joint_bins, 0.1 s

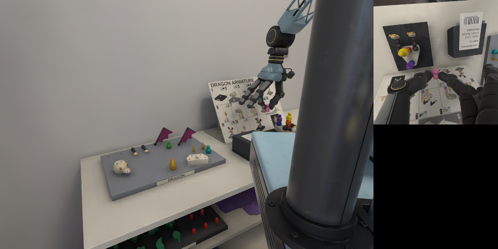R joints 20 38 36 103 -20 48 -95, 699 97 174, -5 10 -99, -47 88 11, 13, tips 0 -21 176, 30 114 166, 0 15 178, -30 114 165. Torso joints 516. Camera -233 291 409, 93 17 -34, 17 -98 -4

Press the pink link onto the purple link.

131 131 127 123 127 130 123 0 128 128 128 128 128 128 128 128 128 128 128 128 128
